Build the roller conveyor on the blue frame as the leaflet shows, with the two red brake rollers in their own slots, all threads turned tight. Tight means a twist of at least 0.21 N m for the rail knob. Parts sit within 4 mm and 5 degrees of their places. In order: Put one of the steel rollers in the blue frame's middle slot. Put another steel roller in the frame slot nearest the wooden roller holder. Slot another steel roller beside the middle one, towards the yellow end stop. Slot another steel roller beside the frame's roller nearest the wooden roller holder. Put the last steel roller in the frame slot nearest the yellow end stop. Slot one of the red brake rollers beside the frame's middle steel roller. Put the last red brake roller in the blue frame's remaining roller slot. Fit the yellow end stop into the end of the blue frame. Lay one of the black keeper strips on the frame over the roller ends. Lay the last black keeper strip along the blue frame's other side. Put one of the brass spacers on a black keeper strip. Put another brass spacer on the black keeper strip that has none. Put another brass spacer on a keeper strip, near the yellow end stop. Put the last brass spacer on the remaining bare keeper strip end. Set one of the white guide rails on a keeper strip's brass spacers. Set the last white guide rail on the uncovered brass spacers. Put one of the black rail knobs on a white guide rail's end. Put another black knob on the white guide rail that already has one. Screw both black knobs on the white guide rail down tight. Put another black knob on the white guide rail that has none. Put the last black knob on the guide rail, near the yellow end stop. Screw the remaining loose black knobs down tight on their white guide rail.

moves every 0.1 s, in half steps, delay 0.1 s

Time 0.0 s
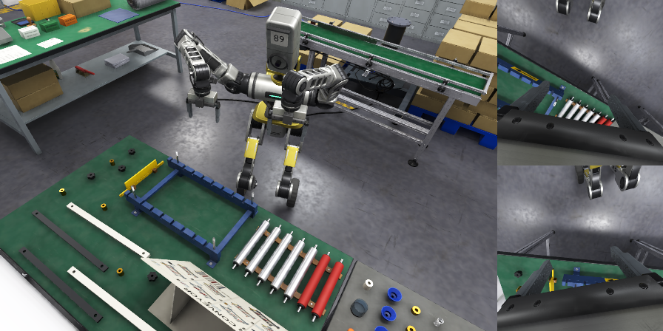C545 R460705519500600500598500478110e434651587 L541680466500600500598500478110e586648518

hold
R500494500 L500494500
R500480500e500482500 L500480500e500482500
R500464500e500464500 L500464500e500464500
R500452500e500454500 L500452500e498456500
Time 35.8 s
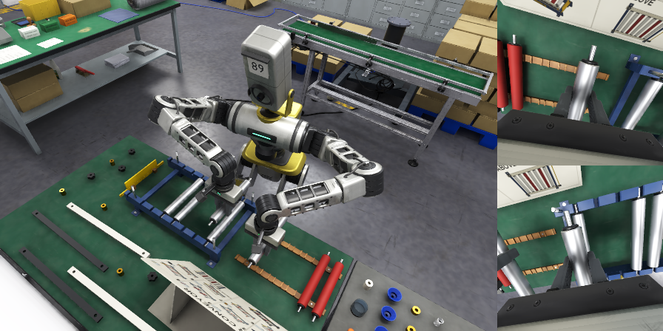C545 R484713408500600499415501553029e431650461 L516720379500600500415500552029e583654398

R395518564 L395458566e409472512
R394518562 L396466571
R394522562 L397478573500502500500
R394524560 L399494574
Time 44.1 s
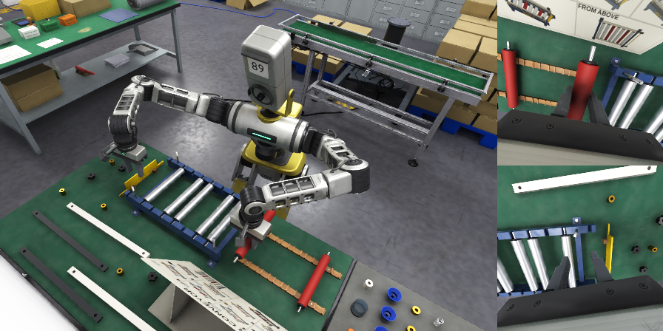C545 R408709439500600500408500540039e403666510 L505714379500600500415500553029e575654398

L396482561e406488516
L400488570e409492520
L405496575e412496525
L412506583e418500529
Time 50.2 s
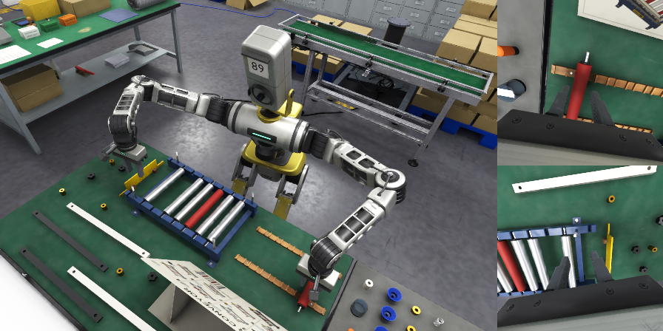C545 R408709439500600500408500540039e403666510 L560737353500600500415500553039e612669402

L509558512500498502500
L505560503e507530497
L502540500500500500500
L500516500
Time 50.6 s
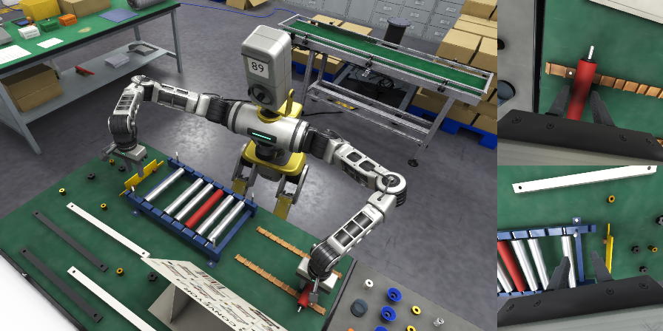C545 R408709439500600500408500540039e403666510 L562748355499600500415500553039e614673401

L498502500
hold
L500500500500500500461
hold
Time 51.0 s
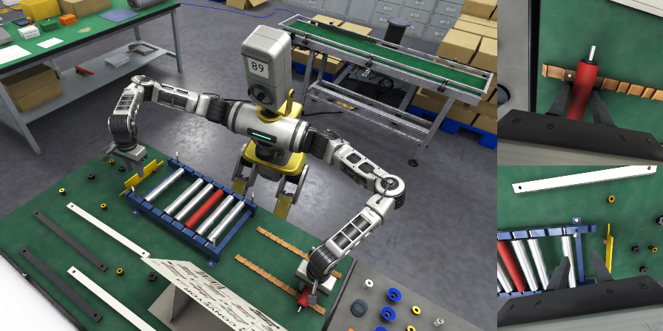C545 R408709439500600500408500540039e403666510 L561750355500600500415500553039e613674401

hold
L500500500
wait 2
L495464503
L484430507500498500500
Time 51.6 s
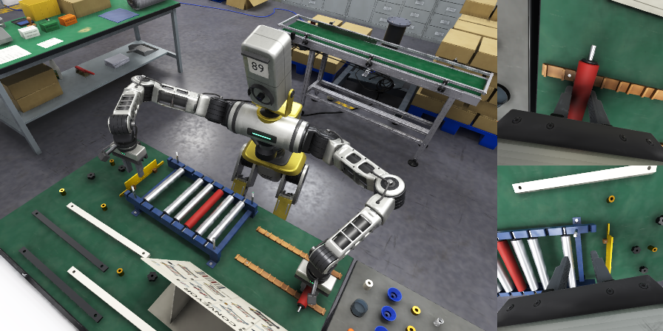C545 R408709439500600500408500540039e403666510 L561748355500600500415500553029e614674401

L452420524500496500500
L419436541500494500500
L399452549500494498500
L394460550502494500500e435466479
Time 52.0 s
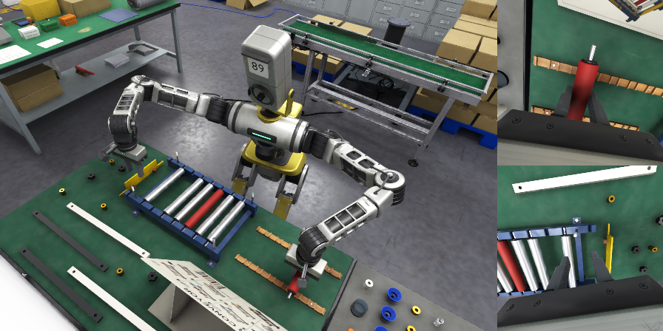C545 R408709439500600500408500540039e403666510 L549735361499600499413500550029e611669401

L394464550502492500500e428464482
L394460550500490500500
L395456548500490500500
L395454546502490500500
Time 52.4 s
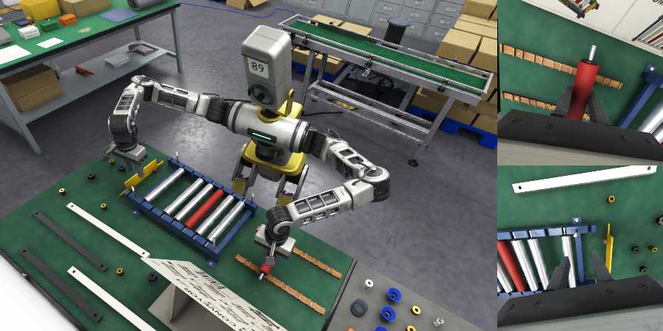C545 R408709439500600500408500540039e403666510 L524726373500600499410500543029e592660396

L396452544502490500500
L396452544500490500500
L396454544500490500500e405470513
L395458546500490500500
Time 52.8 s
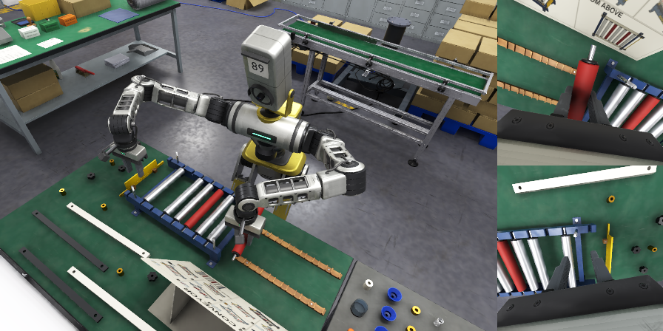C545 R408709439500600500408500540039e403666510 L501716383500600500407500536029e572654397

L394464550500492500500
L394472552500492500500
L395484558502492500500
L396496563502492502500
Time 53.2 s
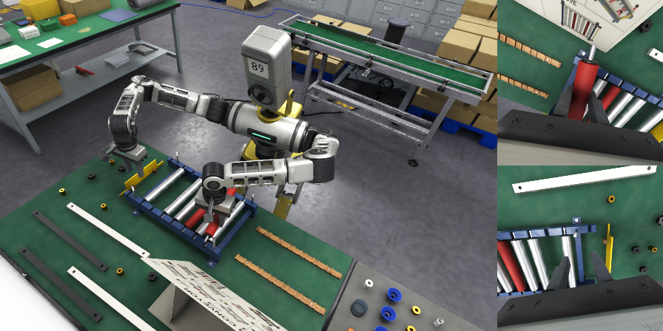C545 R408709439500600500408500540039e403666510 L479710395500600500405501530029e550653404

L399508565500494502500
L406520563500494500500
L425536549
L449542534
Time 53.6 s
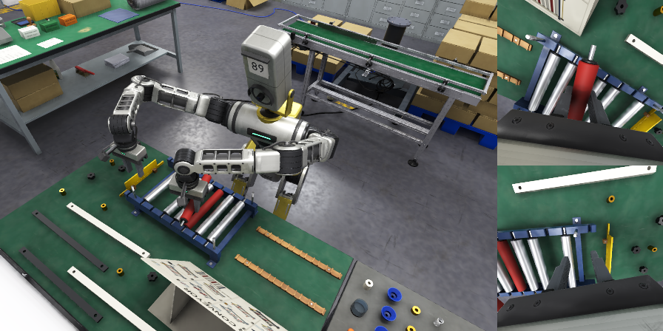C545 R408709439500600500408500540039e403666510 L459715408500600500403500526029e531658413

L476530515
hold
hold
L500498498
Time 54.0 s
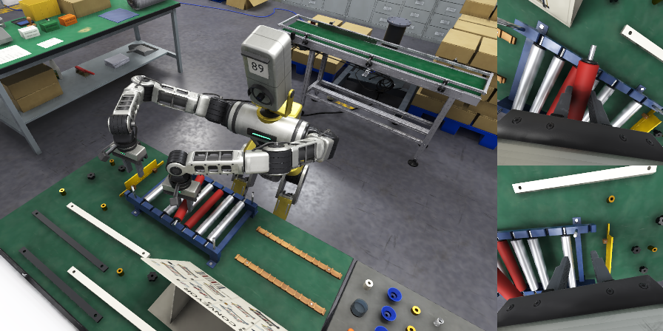C545 R408709439500600500408500540039e403666510 L456719410500600500403500526029e528660415

hold
L500498500
B499500499
B500500490
B500500474
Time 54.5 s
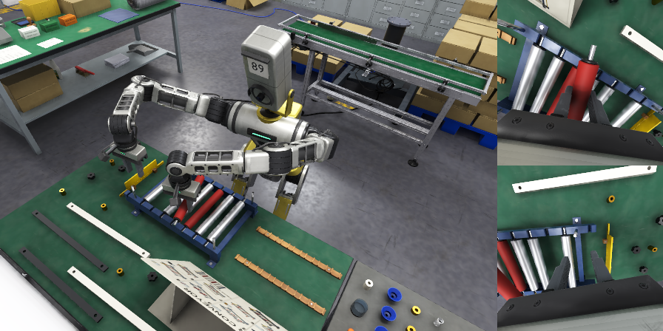C545 R408709439500600500408500540039e403666510 L456719410500600500403500526029e528660415

R498500502 L500498502 B501500457
R497500503 L499498504 B501500444
B501500437
R500500502 B501500438
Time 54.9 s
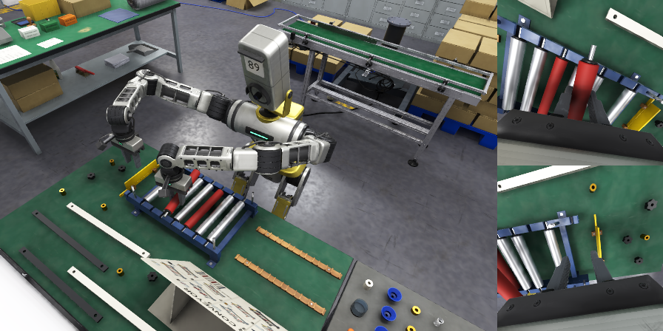C545 R400709457500600500415500552039e406666531 L444719421500600500408500539029e514660416

L500498500 B501500445
B501500457
B501500473
R503500497
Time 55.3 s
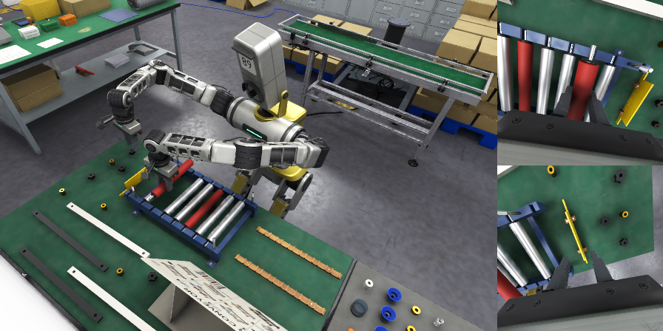C545 R395709477500600500424500565039e412666547 L433719435500600500415500552029e503660419

L502498498
hold
hold
L500498500
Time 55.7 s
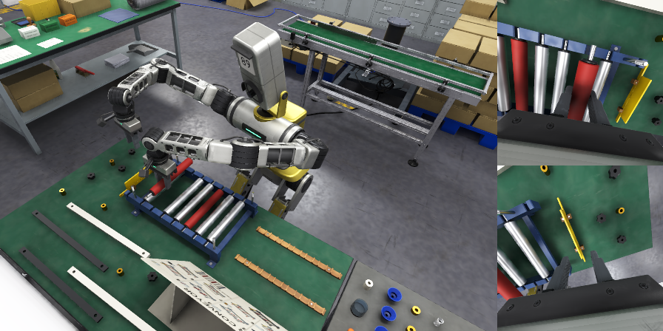C545 R395709477500600500424500565039e412666546 L433719435500600500415500553029e503660419

hold
hold
R495526478500498500485 L500522500
R491554457500496500500 L500544500
R487574442500490500500 L500554500
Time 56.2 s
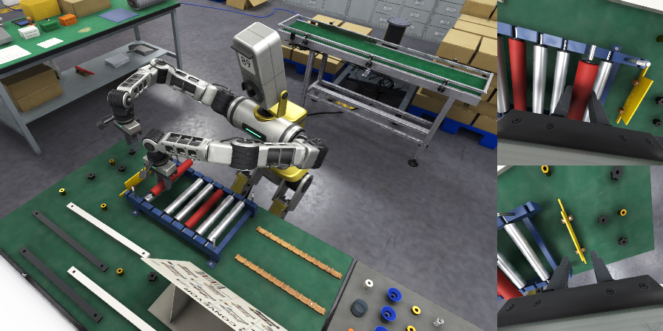C545 R394714473500600500423500564039e410666542 L433723435500600500415500553029e503662418

R487578442500484500500 L500544500
R490572453500484500500 L502524502
R493560468498488502500 L502506500
R495534485498494502500
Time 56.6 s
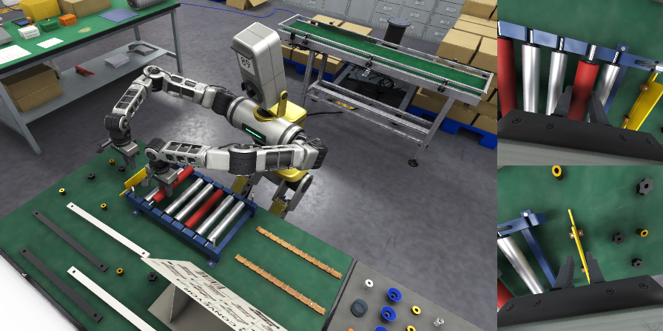C545 R392728463501600501417500556024e408668534 L433730435500600500415500553029e502665417

hold
hold
hold
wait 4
R500500498
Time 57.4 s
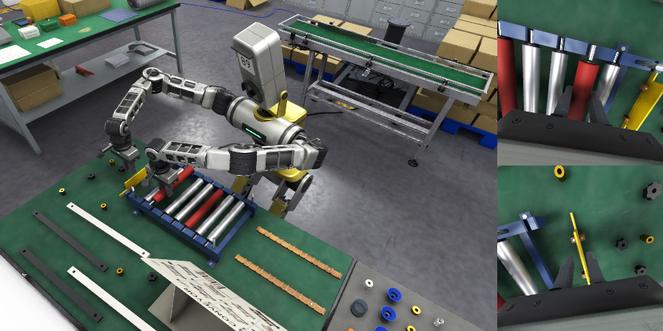C545 R392731462500600500416500555024e408670532 L433730435500600500415500553029e502665417

hold
hold
hold
R508532512500498500500 L498514500
R514562520500496500500e498518518 L498530500
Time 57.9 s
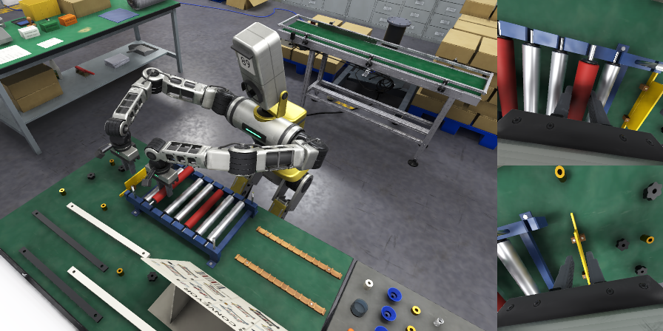C545 R392731462500600500416500555024e408670533 L433730435500600500415500553029e502665417

R511574517500496500500e498518510 L498532500
R505562505 L500524500
R502540500 L500524500
R500516500 L502526502
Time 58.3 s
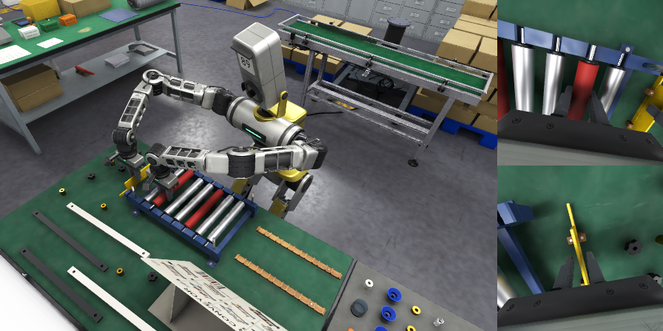C545 R394745465500600500415500553024e407674533 L433736435500600500415500553029e501669417

L502518500
R500500502
hold
R500500500500500500476
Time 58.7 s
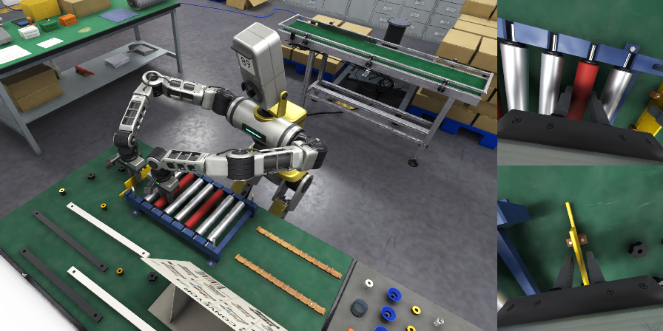C545 R394746465500600500415500553024e407674533 L433740435500600500415500553029e501670417

hold
hold
hold
hold
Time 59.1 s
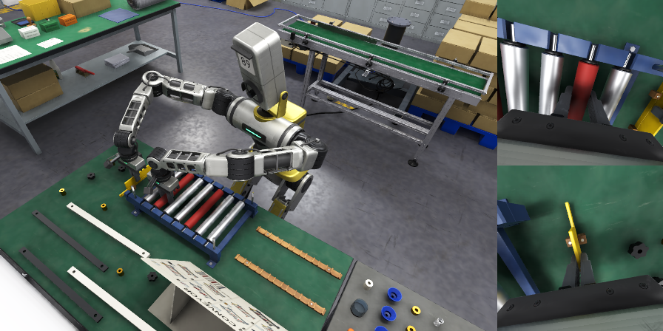C545 R394746465500600500415500553004e407674533 L433740435500600500415500553029e501670417

hold
L500500500500500500510
hold
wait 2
R500482500 L500482500
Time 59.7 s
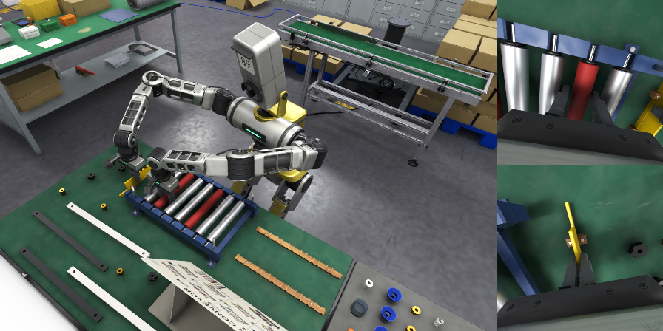C545 R394746465500600500415500553004e407674533 L433740435500600500415500553039e501670417

R502452498 L502446500
R510422492 L522426486
R522404484 L554434461500502500500
R536404475 L582454437
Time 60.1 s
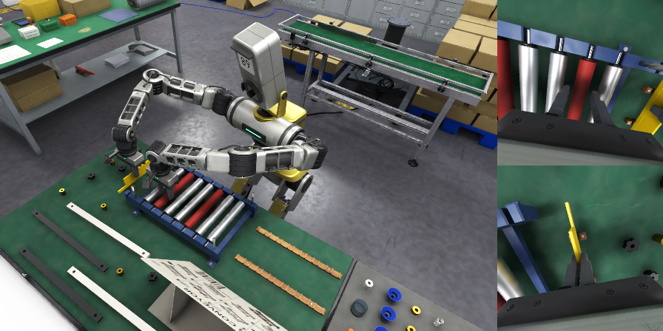C545 R395737464500600500415500553004e408672534 L434730434500600500415500553039e503665415

R551414466e508458473 L594470431502502498500
R558444462e508462465 L596480429500504498500
R552482462 L597484426500504498500
R535506473 L597484426500504500500
